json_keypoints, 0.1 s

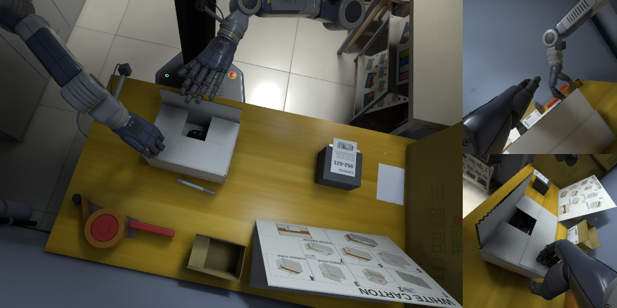R 528 -138 883, -7 -13 -99, 44 89 -15, 40, tips 15 19 125, 21 74 126, 4 75 125, -13 76 122, -27 77 109. L 417 18 966, 47 -27 -84, -73 41 -55, 30, tips 57 -104 75, 26 -143 97, 5 -154 102, -17 -145 97, -39 -121 88. Base. Camera 810 31 1645, -29 8 -95, 5 100 7
{"right": {"points": [536.1, -121.7, 1001.9, 515.0, -164.5, 887.8, 541.6, -111.0, 878.8], "thumb": [15.0, 19.0, 124.6], "index": [21.1, 74.3, 125.6], "middle": [4.1, 74.6, 125.1], "ring": [-12.7, 75.7, 121.5], "little": [-27.1, 77.2, 109.4]}, "left": {"points": [360.7, 50.7, 1066.4, 399.2, 28.0, 952.3, 435.6, 7.4, 979.6], "thumb": [56.5, -103.5, 74.6], "index": [26.3, -143.1, 97.2], "middle": [4.6, -153.8, 102.1], "ring": [-17.3, -144.7, 97.4], "little": [-39.4, -121.0, 87.8]}, "base": [0.0, 0.0, 0.000]}

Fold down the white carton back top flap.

{"right": {"points": [535.9, -123.9, 996.3, 514.8, -167.8, 882.8, 540.5, -116.2, 873.1], "thumb": [14.8, 19.2, 124.6], "index": [19.9, 71.2, 125.5], "middle": [4.1, 74.5, 125.1], "ring": [-12.7, 75.5, 121.5], "little": [-27.1, 77.1, 109.4]}, "left": {"points": [346.9, 44.9, 1033.4, 399.4, 13.8, 927.1, 432.0, -4.5, 960.4], "thumb": [56.0, -103.9, 74.8], "index": [26.4, -143.2, 97.1], "middle": [4.6, -155.7, 100.1], "ring": [-17.3, -144.2, 98.0], "little": [-39.9, -121.3, 86.9]}, "base": [0.0, 0.2, 0.000]}
